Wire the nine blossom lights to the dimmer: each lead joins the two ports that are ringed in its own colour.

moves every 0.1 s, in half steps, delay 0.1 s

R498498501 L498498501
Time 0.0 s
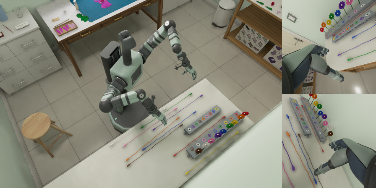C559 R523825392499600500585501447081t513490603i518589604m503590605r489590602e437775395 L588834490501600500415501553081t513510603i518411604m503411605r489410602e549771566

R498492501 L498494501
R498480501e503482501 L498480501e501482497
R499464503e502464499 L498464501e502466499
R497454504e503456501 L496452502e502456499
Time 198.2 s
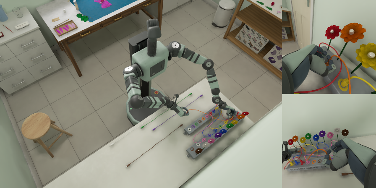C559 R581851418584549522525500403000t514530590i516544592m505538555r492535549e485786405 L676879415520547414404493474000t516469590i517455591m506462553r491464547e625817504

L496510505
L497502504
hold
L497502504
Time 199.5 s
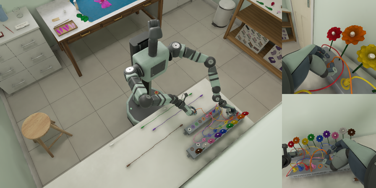C559 R598850419585549518519503402000t514530590i516544592m505538555r492535549e498787409 L676877418519550415404492474011t514478591i514444592m506464562r491466555e628813508

R573494507504508500500 L482440543
R573494507504508500500 L478432545500502500500
R571496506503508501500 L477432546500506500500
R562504506502508499500 L480452549501514497500
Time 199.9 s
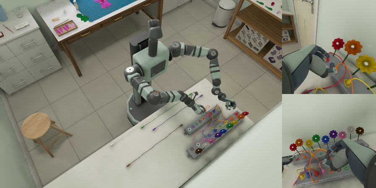C559 R615849420586549515513506401000t514530590i516544592m505538555r492535549e512792415 L672864427518549415403492475012t514478591i514443592m506464562r491466555e632805521

R547512505502508499500m500499501r500500501 L486476552501522497500e508496577
R526528502 L491498556499528498500e502506582
R507542501502502499500 L493510560498532496500e498512575
R489554497 L493516560500534496500e494514575
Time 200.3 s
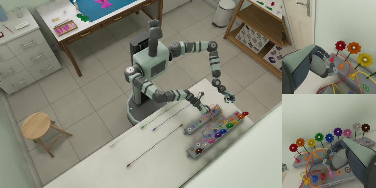C559 R625854421586549512509508401000t514530590i516544592m505537556r492535550e522798421 L669860440503549413400494492012t514478591i514443592m506464562r491466555e633802538

R478560493 L493516560500536496500
R480558492 L493518560497536495500
R485550492 L495518559499534494500
R490542494 L495518559500534496500
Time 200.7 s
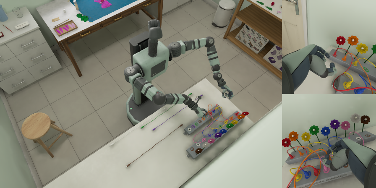C559 R622867420587549512509508401000t514530590i516544592m505537556r492535550e522804421 L668865453482549415402498519012t514478591i514443592m506464562r491466555e631805554

R491534496 L495514555501532497500
R495522498 L494512546501526497500
R496514500 L494508532499520498500
L495504516
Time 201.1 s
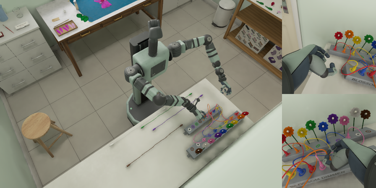C559 R621874419587548512509508401000t514530590i516544592m505537556r492535550e522808422 L667868464466550421408500540012t514478591i514443592m506464562r491466555e629807563

R497500499
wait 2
L498498501
hold
R497502499
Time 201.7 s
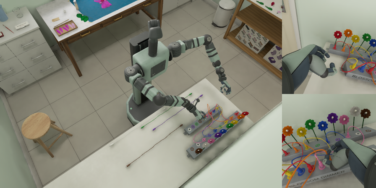C559 R621875419587548512509508401000t514530590i516544592m505537556r492535550e523808422 L667869465464550421409500542012t514478591i514443592m506464562r491466555e628808563

R497508495
R497510495
R496510497
R497508499
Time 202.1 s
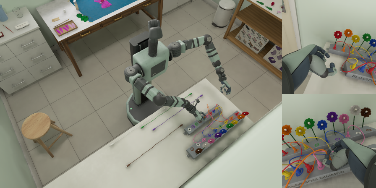C559 R621877418587549512509508401000t514530590i516544592m505537556r492535550e523809422 L667869465464550421409500542012t514478591i514443592m506464562r491466555e628808563

R497506499
R496504502
R496502505
R495502503
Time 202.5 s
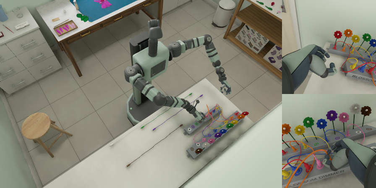C559 R621878418587548512509508401000t514530590i516544592m505537556r492535550e523810422 L667869465464550421409500542012t514478591i514443592m506464562r491466555e628808563

R493502499
R494502497
R497502495
R499502498t501505498i501495497m500501499r500500499
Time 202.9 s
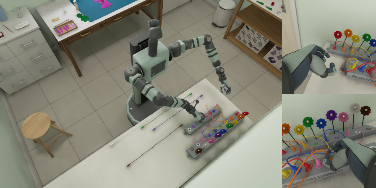C559 R620878418587548512509508401000t514530590i516544592m505537556r492535550e523810422 L667869465464550421409500542012t514478591i514443592m506464562r491466555e628808563

R499504503
R496506502t501506497i501494496m500501498r500501498
R494506501t501507497i501493496
R493506499m500500498
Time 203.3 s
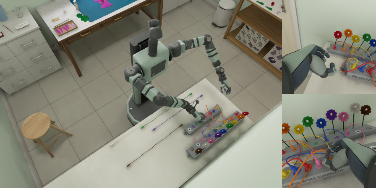C559 R620879418587548512509508401000t515530590i517544592m505538554r491536548e523811422 L667869465464550421409500542012t514478591i514443592m506464562r491466555e629808563

Rr500500499
Ri497495497
R497502499
hold
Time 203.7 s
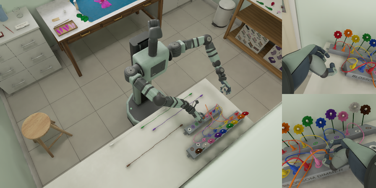C559 R620879418587548512509509401000t516530590i520543592m505538553r492536547e523811422 L666869465464550421409500542012t514478591i514443592m506464562r491466555e629808563

hold
hold
R500504500
R498510501
R496516502
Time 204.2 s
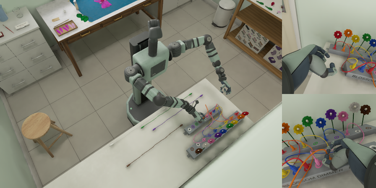C559 R620879418587548512509508401000t516530590i519543592m505538553r492536547e523811422 L666869465464550421409500542012t514478591i514443592m506464562r491466555e629808563

R495522503
R496526505
R497524506
R495530507
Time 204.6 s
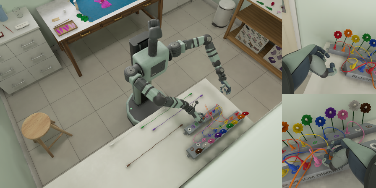C559 R620881418587547511508508401000t517530590i519544592m505538553r492536547e523813423 L666868465464550421409500542012t514478591i514443592m506464562r491466555e629808563

R495530507
R495528507
R496520505
R496510502
